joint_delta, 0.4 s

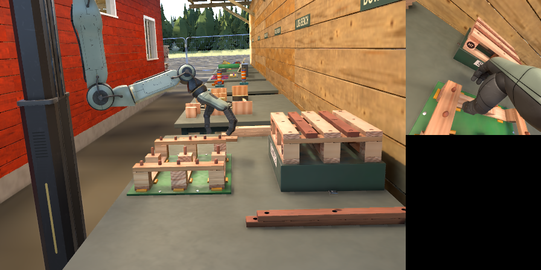R joints -8 -5 112 -19 -75 29, 537 18 136, 0 -1 -100, 93 -37 0, 67, tips 20 13 149, 27 99 150, 5 99 150, -17 100 145. Torso joints 817. Base. Camera 331 -1460 459, 9 97 -22, 99 -10 -5

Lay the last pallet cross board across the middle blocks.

R460543447584543370500t500500500i500499500m500500500r500500500 B500500500
